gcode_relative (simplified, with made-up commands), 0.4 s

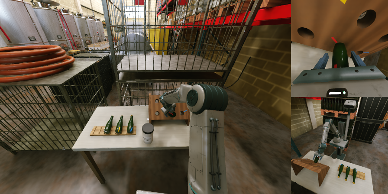R 670 13 944, 38 -29 -88, 49 -75 45, 73. Base. Camera 13 159 1523, 83 8 -55, 10 -100 0

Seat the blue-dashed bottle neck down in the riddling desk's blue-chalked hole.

G91 G1 X-21.5 Y41.5 Z25.0 A4.6 B-3.8 C11.3 S73.4
